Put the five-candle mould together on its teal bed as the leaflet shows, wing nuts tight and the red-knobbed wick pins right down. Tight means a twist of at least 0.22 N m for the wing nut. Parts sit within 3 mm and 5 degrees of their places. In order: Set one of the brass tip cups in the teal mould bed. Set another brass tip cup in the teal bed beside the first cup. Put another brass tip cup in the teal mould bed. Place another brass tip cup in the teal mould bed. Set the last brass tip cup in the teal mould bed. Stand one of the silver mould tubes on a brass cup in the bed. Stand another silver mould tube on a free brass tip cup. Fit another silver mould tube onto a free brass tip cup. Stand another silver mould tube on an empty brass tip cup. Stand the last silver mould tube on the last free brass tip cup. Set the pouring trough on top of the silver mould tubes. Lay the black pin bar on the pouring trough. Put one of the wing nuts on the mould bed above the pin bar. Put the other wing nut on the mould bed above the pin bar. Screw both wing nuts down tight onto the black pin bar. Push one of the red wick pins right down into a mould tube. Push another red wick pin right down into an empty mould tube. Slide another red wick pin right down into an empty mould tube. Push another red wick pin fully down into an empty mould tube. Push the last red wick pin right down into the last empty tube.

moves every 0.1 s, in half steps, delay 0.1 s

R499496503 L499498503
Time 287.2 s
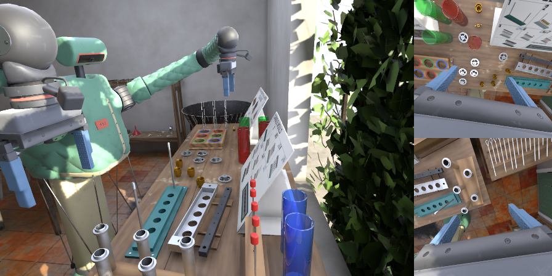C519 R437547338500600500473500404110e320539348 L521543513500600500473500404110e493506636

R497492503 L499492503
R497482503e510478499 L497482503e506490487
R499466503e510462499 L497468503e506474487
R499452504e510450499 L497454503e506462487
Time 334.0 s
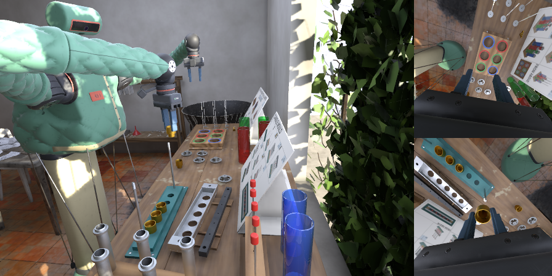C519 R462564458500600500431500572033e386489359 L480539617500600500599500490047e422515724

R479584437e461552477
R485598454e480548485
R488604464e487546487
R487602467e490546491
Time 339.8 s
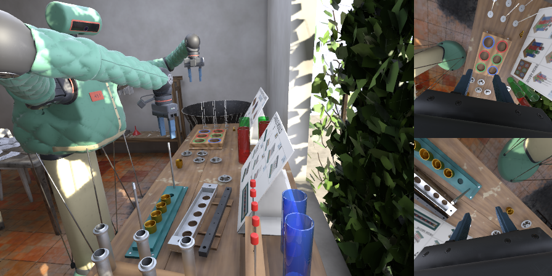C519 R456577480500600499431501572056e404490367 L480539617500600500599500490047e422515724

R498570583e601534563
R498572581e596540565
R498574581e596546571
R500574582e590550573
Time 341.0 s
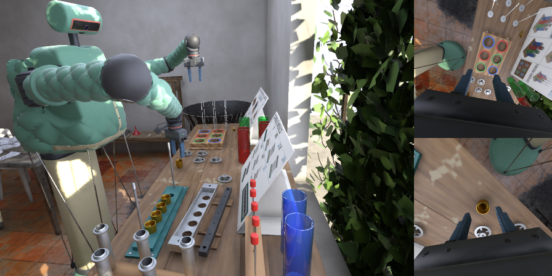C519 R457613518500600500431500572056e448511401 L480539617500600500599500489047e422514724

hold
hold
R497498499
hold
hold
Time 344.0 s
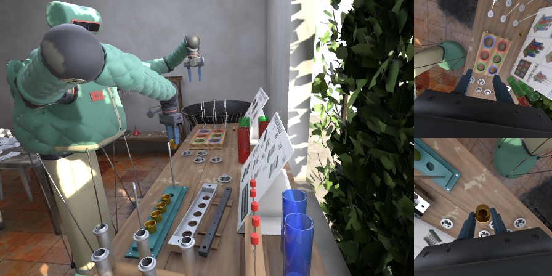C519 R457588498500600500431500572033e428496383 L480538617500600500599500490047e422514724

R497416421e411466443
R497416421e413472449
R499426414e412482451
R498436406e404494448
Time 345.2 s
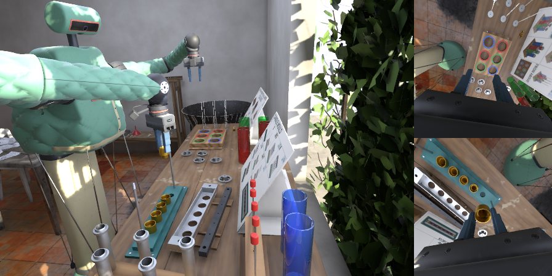C519 R456581448499600500431500572033e377499354 L480539617500600500599500490047e421515724

R498608501e530546502
R496600501e531540504
R496580499
R497554499
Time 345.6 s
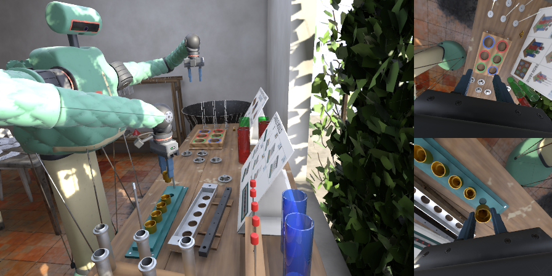C519 R456604448499600500431500572033e382508354 L480539617500600500599500489047e421515724

R497532499
R498516501
R498504501
hold
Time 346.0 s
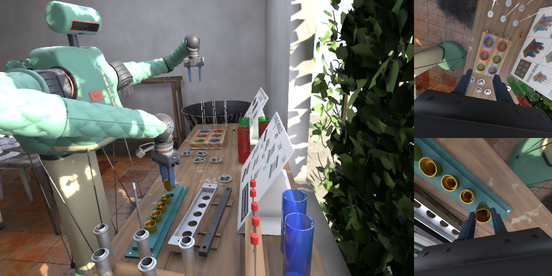C519 R456611448500600500431500572033e385512354 L480539617500600500599500489047e421515724

R497498499
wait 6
R497506499
R497516499
R499522498
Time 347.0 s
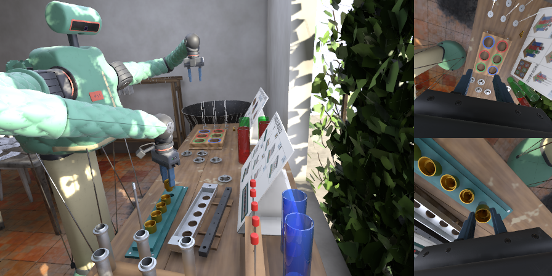C519 R457612449500600500431500572033e385513354 L480539617500600500599500490047e421515724

R499524496
R497524499
R496522499e515510506
R497516499e515504506
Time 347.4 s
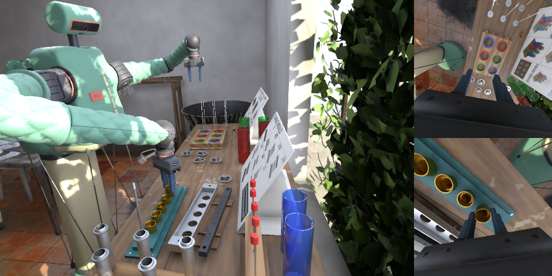C519 R457618448500600500431500572033e386515355 L480539617500600500599500490047e421515724

R497510499e512502504
hold
hold
hold
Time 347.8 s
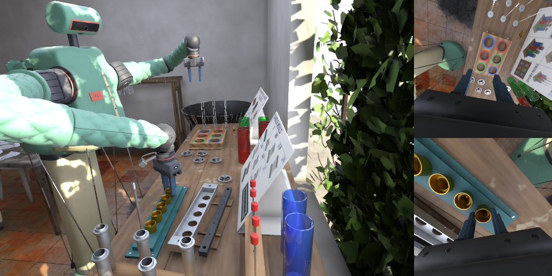C519 R457620448500600500431500572033e387516355 L480539617500600500599500490047e421515724

hold
R497500499500500500513
hold
hold
hold
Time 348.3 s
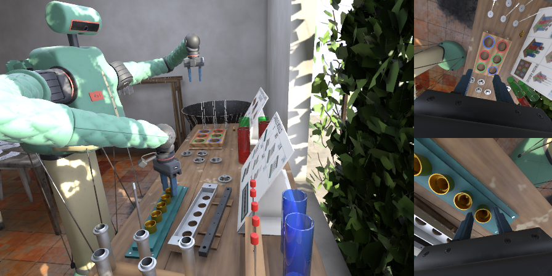C519 R457620448500600500431500572045e387516355 L480539617500600500599500490047e421515724

R497498499
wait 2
R497480499
R497456499
R497426499
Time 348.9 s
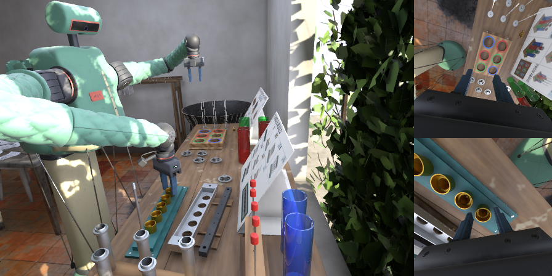C519 R457618448500600500431500572046e387515355 L480539617500600500599500490047e421515724

R496402495e480460496
R492390482e461454490
R487396467500500500512e444462485
R478414442e424480481
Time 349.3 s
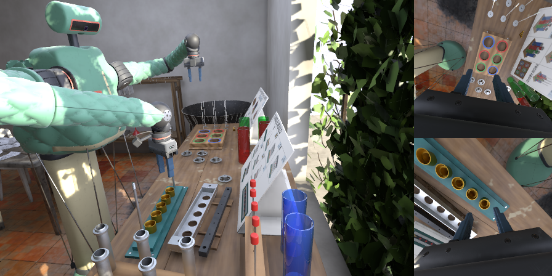C519 R456598446500600500431500572046e380508353 L480539617500600500599500489047e421515724

R471430419e404492477
R465446408e393508477
R463450403e393514483
R465454402e399518488
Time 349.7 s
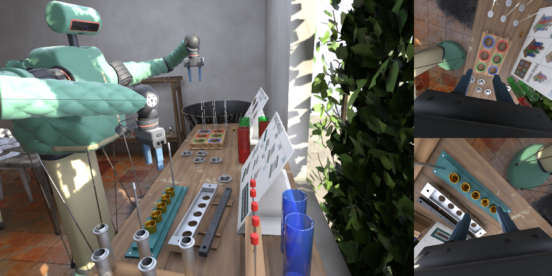C519 R450584429500600500431500572058e358506348 L480539617500600500599500490047e422515724

R465454402e403520493
R464456400e406520498
R464462400
R464472398
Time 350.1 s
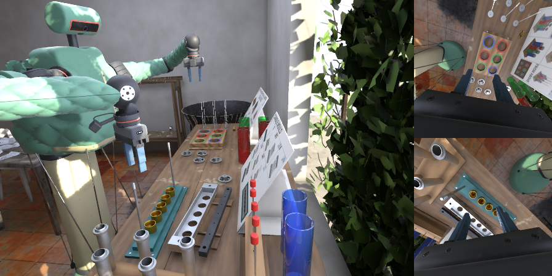C519 R442575408500600500431500572058e334510347 L480539617500600500599500490047e422515724

R463486396
R462512399
R466532404
R468546410
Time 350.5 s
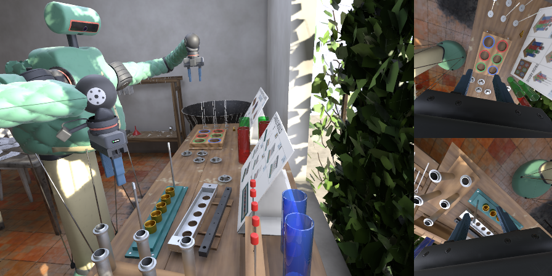C519 R435574386500600500431500572058e316519348 L480538617500600500599500490047e422515724

R472550423
R476548441
R485536461
R492524482
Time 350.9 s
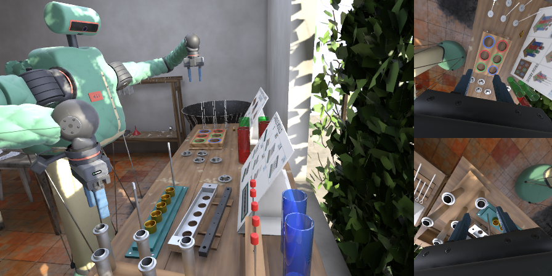C519 R430585371500600500431500572058e306524350 L480538617500600500599500490047e422515724

R496512493
R498504501
hold
hold
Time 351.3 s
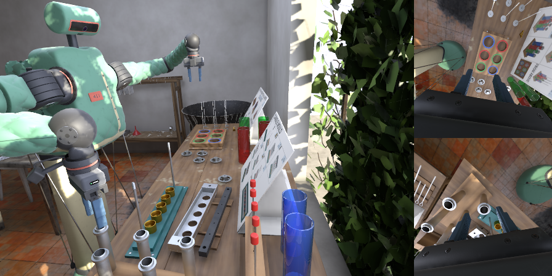C519 R429588369500600500431500572058e304524351 L480538617500600500599500490047e422515724

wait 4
R499496504
hold
hold
hold
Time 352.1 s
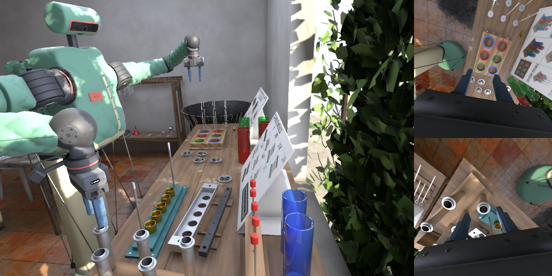C519 R429588370500600500431500572058e304524351 L480538617500600500599500490047e422515724

R499514504
R500532506
R498542507
R499542504
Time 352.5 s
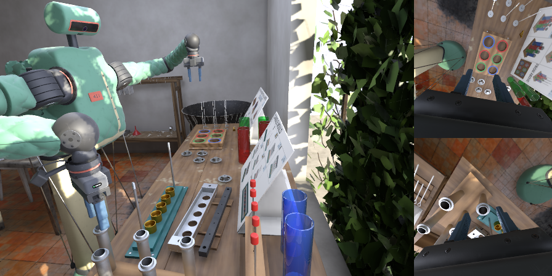C519 R429591370500600500431500572058e305524350 L480538617500600500599500490047e422515724

R499530503
R498514501
R496504501
hold
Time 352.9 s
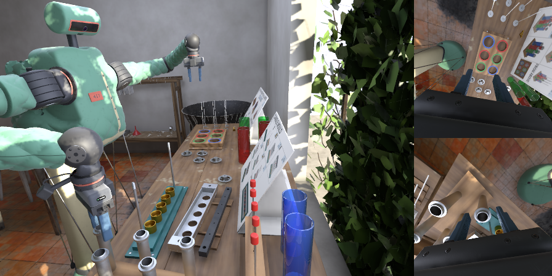C519 R430598370500600500431500572058e306524350 L480538617500600500599500490047e422515724

R499498503
R501498502500500500465
hold
R498496501
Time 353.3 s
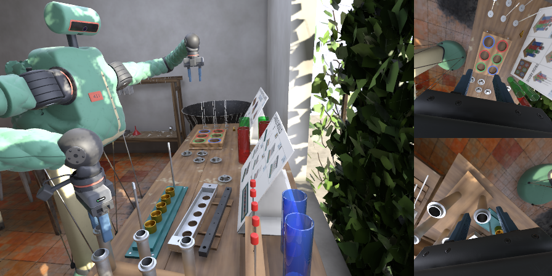C519 R429599370500600500431500572058e306524350 L480538617500600500599500490047e422515724

hold
hold
hold
hold
hold
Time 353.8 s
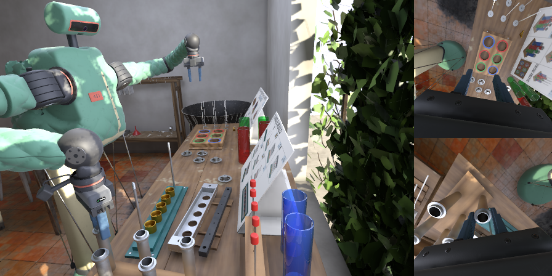C519 R429599370500600500431500572034e306524350 L480538617500600500599500490047e422515724

R499478503
R499456503
R499436504
R501422508
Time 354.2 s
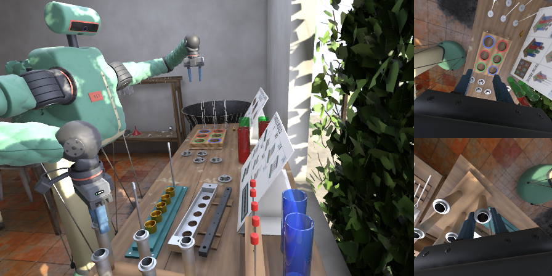C519 R430593371500600500431500572034e306524350 L480538617500600500599500490047e422515724

R507406521
R511394534
R515390539
R515392539
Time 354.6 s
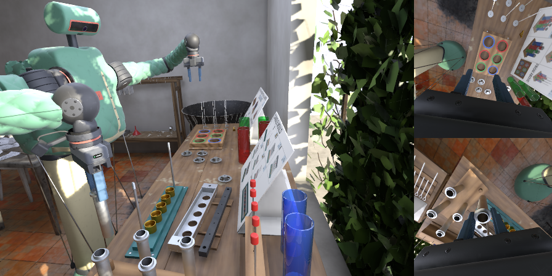C519 R431573375500600500431500572034e307522350 L480538617500600500599500490047e422515724

R517390543e546468493
R518396547e548462492
R522408560e561450494
R529434575e569452492
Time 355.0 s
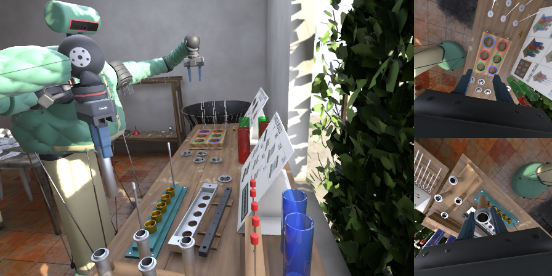C519 R436551384500600500431500572034e315517348 L480538617500600500599500490047e422514724

R537472591e582452493
R538524593e581462496
R532566584e571476497
R528582571e567488499
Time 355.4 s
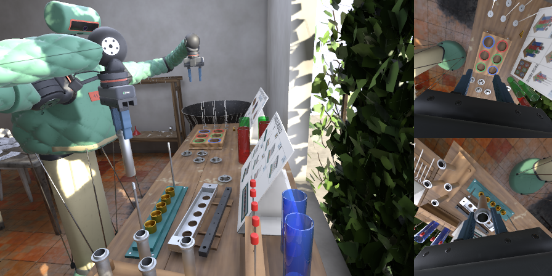C519 R443550403499600499431500572034e329508347 L480539617500600500599500489047e422514724

R524588564e568492500
R523590562e570490502
R523590562
R521584556
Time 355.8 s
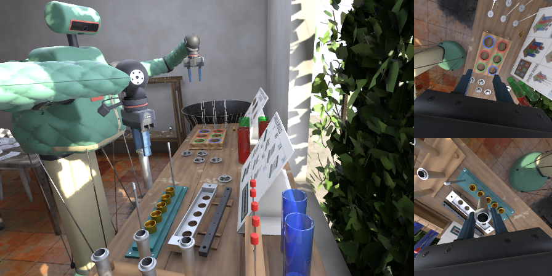C519 R449569417500600500431500572034e343505347 L480539617500600500599500490047e422515724

R517570543
R509552527
R502532512
R499516503
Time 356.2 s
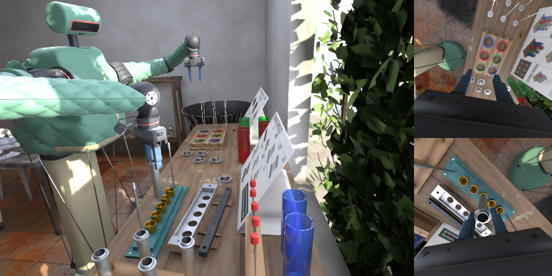C519 R453583425500600500431500572034e354506348 L480539617500600500599500489047e422515724

hold
R497500499
hold
hold
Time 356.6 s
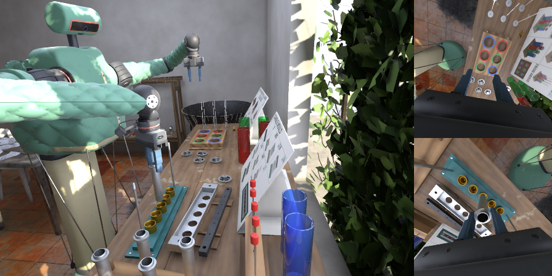C519 R453585425500600500431500572034e355507348 L480538617500600500599500490047e421515724

R498498501
hold
R496498499
hold
R497498499
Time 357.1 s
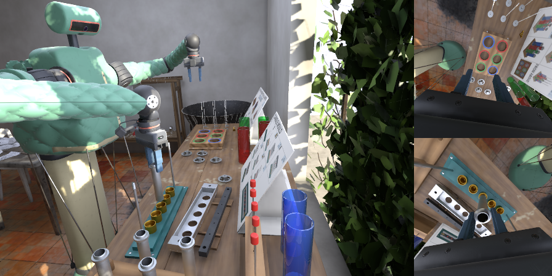C519 R453585425500600500431500572034e355507348 L480539617500600500599500490047e422515724

hold
hold
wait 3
R498510501
R499522503
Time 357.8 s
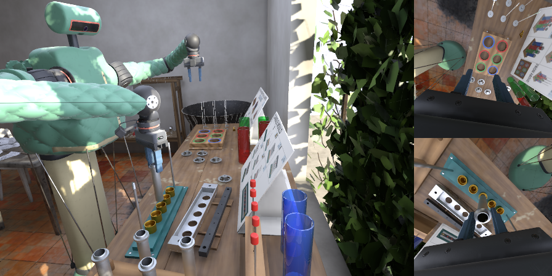C519 R453585425500600500431500572034e355507348 L480539617500600500599500490047e422515724

R499530503e520502502
R498528501
R498524501
R497516499
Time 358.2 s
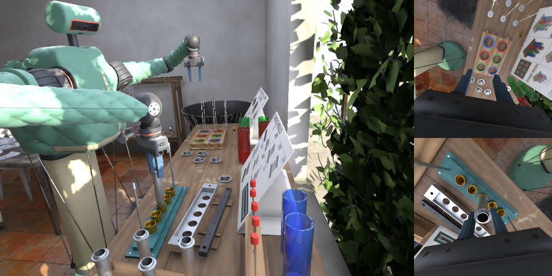C519 R453591425500600500431500572034e357508348 L480538617500600500599500490047e421514724

R497506499
hold
hold
hold
R497500499500500500514
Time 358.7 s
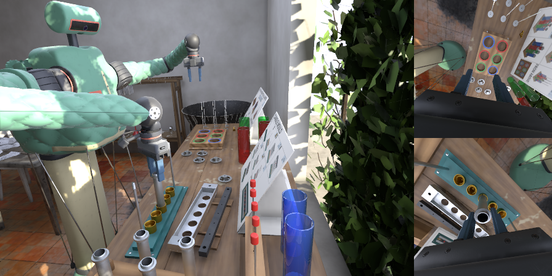C519 R453593425500600500431500572034e357509348 L480539617500600500599500490047e421515724

hold
hold
hold
hold
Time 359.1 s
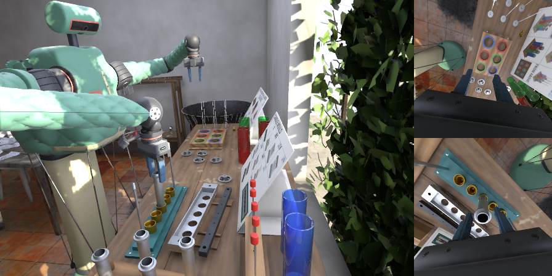C519 R453593425500600500431500572048e358509348 L480539617500600500599500490047e421515724

hold
R496480501
R497458497
R498434475
R500420449500500500510e463482498
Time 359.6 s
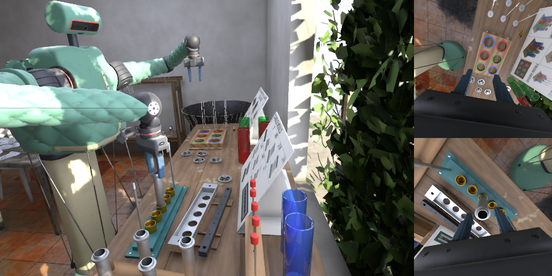C519 R453588424500600500431500572048e356508348 L480539617500600500599500490047e421515724

R501432422
R502448400
R501462390
R502464387
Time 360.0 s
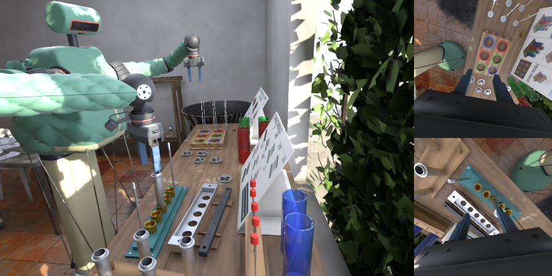C519 R454575407500600500431500572058e345508347 L480538617500600500599500490047e421515724

R503470389e461506498
R503480389e470504499
R502500392e477508499
R501524396e487510500
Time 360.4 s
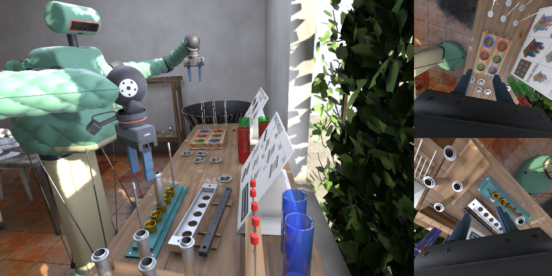C519 R455570386500600500431500572058e334510347 L480538617500600500599500490047e422515724

R502550411
R501568428
R501566451
R499550473
